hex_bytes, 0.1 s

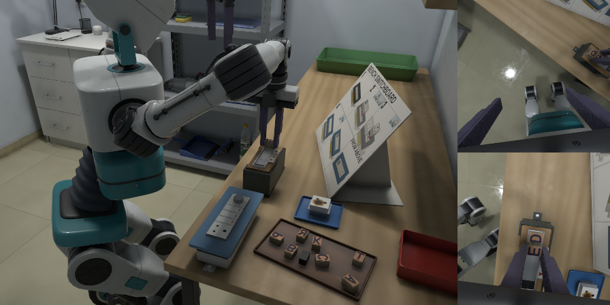R 120 486 933, 0 100 0, 93 0 -37, 27. L -27 256 1166, 0 100 0, 38 0 -93, 128. Base. Camera 595, 0 49 87, 100 -1 0

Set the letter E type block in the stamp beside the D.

8077FD814800800800DA7800800800800800800000800800800
